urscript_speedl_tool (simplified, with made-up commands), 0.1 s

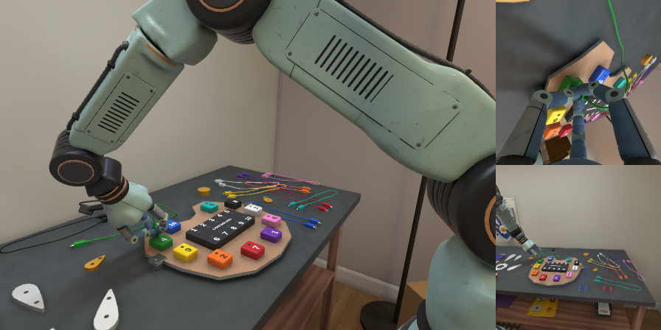R -204 324 586, 27 81 52, 44 -59 68, 2, tips 0 -5 143, 11 2 143, -9 5 144. Base. Camera 1143, 1 27 96, 100 -3 0

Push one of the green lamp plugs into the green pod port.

speedl(in_tool([-0.007, -0.009, -0.019, 0.00, 0.00, 0.00]), a=5)
rq_move(210)
set_thumb([0.000, 0.000, 0.010])
set_index([0.000, 0.000, 0.000])
set_middle([0.000, 0.000, 0.000])
set_base([0.000, 0.000, 0.00])
